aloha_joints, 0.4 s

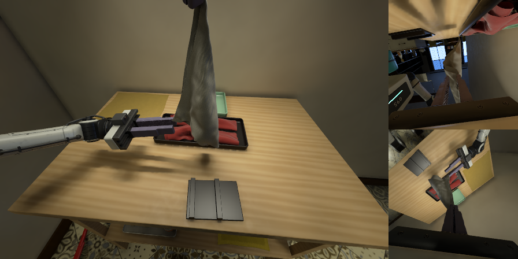R joints 152 1 -102 67 123 -91 109, 447 40 436, 52 2 -85, 60 71 38, 2. L joints 76 59 -101 91 16 63 58, 459 105 161, 1 -99 15, 100 1 0, 24. Torso joints 315. Base. Head 6 43. Camera 152 8 439, 73 7 -68, 10 -100 0
[1.323, 1.038, -1.765, 1.595, 0.274, 1.092, 1.017, 0.19, 2.653, 0.016, -1.778, 1.177, 2.144, -1.593, 1.903, 0.01, 0.315, 0.000, 0.000, 0.000, 0.099, 0.751]

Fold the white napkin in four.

[1.324, 1.039, -1.765, 1.595, 0.273, 1.092, 1.018, 0.19, 2.653, 0.015, -1.778, 1.176, 2.144, -1.594, 1.903, 0.00, 0.315, 0.000, 0.000, 0.000, 0.099, 0.751]
